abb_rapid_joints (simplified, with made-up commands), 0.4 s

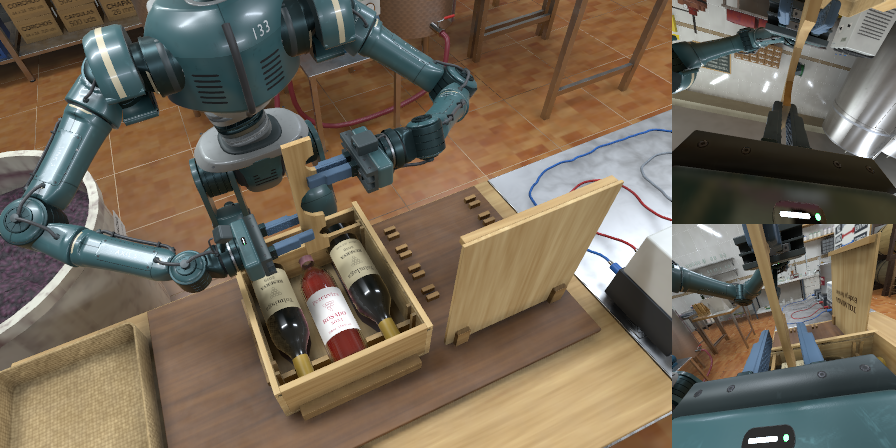R joints 58 46 -81 101 -10 37 -107, 426 -1 247, -2 100 1, 100 2 0, 36. L joints 44 45 -41 110 133 -47 119, 426 34 357, -1 -100 0, 100 -1 0, 8. Torso joints 464. Base. Camera 950 -92 876, -61 18 -77, 39 92 -9
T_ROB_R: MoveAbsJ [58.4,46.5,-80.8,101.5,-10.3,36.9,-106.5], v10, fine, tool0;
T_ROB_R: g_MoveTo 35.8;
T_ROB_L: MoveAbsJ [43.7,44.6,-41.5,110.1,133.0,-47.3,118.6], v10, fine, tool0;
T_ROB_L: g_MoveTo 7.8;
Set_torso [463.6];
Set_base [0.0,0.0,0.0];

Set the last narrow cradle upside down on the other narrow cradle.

T_ROB_R: MoveAbsJ [58.4,46.3,-80.8,101.4,-10.4,36.8,-106.5], v10, fine, tool0;
T_ROB_R: g_MoveTo 0.0;
T_ROB_L: MoveAbsJ [43.6,44.6,-41.4,110.1,133.1,-47.3,118.6], v10, fine, tool0;
T_ROB_L: g_MoveTo 0.0;
Set_base [0.0,0.1,0.0];
